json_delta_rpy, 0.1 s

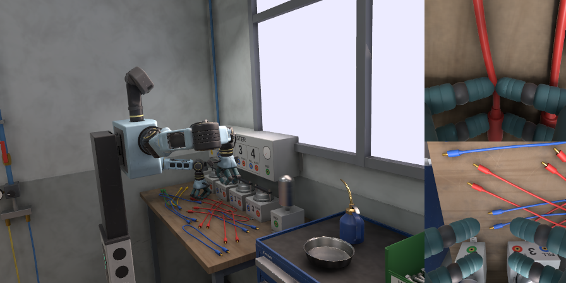R 358 -257 241, -1 0 -100, 0 100 0, 23, tips 19 -20 109, 19 20 109, -19 20 109, -19 -20 109. L 447 277 -10, 1 -1 -100, -97 -23 0, 0, tips 19 8 107, 19 -9 107, -19 -11 106, -19 12 106. Base. Camera -264 -1465 674, 42 89 -17, 90 -43 -7

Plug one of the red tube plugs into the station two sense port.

{}
